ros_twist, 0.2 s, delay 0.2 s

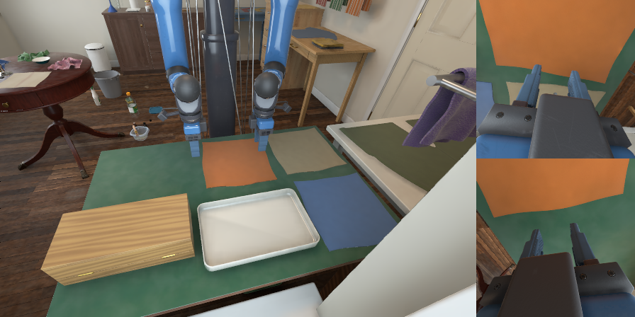R 400 -195 73, 0 1 -100, 100 -7 0, 46. L 421 40 72, 0 0 -100, -100 7 0, 45. Base. Camera 1014 -214 569, -71 21 -67, 25 97 3

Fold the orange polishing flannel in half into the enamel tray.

right_twist: {linear: {x: 0.000, y: 0.000, z: 0.000}, angular: {x: 0.00, y: 0.00, z: 0.00}}
right_gripper: {position: 0.046}
left_twist: {linear: {x: -0.002, y: -0.054, z: 0.000}, angular: {x: 0.00, y: 0.00, z: 0.00}}
left_gripper: {position: 0.045}
cmd_vel: {linear: {x: 0.000, y: 0.056}, angular: {z: 0.00}}
